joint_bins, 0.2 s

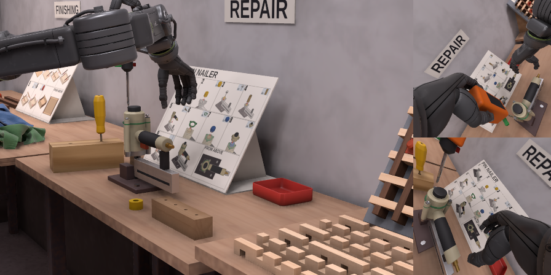R joints 109 63 -100 115 84 -59 28, 514 -204 219, 0 0 -100, 89 46 0, 52, tips 13 7 105, 18 72 106, 3 72 105, -10 72 102, -23 73 92. L joints 144 17 -116 96 113 -57 50, 492 -28 372, -1 1 -100, -92 39 1, 36, tips 11 -14 104, 18 -62 105, 4 -62 105, -10 -63 102, -23 -57 92. Torso joints 648. Base. Camera -239 -1509 422, 53 82 -19, 84 -54 0

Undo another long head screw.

128 128 128 127 128 128 128 165 128 128 128 128 128 128 128 128 128 128 128 128 128 128 128 129 118 132 126 129 127 136 65 128 128 128 128 128 128 128 128 128 128 128 128 128 128 128 128 128 128 128
